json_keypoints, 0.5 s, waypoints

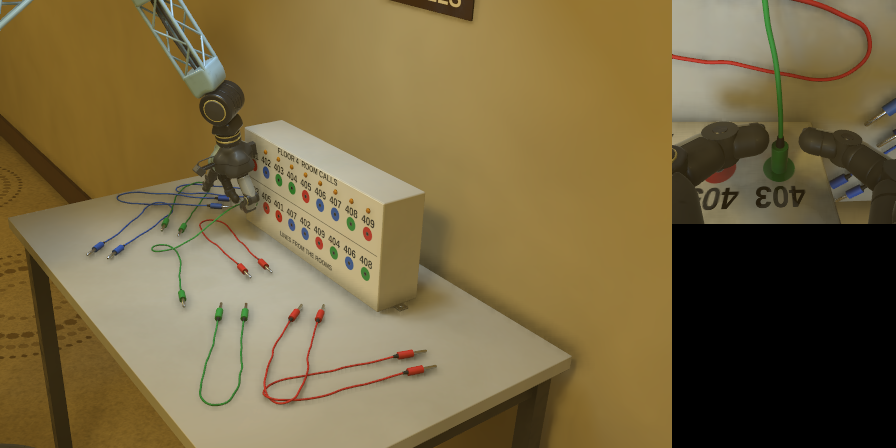R 734 136 68, 17 10 -98, -17 98 7, 23, tips 0 -24 158, 30 120 161, 0 22 160, -30 121 160. Base. Camera 136 -1589 888, 40 81 -43, 90 -43 3
{"arm": {"points": [713.7, 124.3, 185.8, 737.7, 114.5, 66.7, 730.2, 157.1, 69.5], "thumb": [0.0, -24.3, 158.3], "index": [30.3, 120.4, 160.9], "middle": [0.0, 22.3, 159.8], "ring": [-30.3, 121.4, 160.0]}, "base": [0.0, 0.0, 0.000]}

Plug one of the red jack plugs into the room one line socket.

{"arm": {"points": [699.8, 121.0, 211.5, 722.9, 112.4, 92.3, 715.7, 152.4, 95.0], "thumb": [0.0, -24.0, 158.1], "index": [30.3, 124.4, 156.9], "middle": [0.0, 20.9, 160.1], "ring": [-30.3, 125.9, 155.5]}, "base": [-0.3, 0.0, 0.000]}
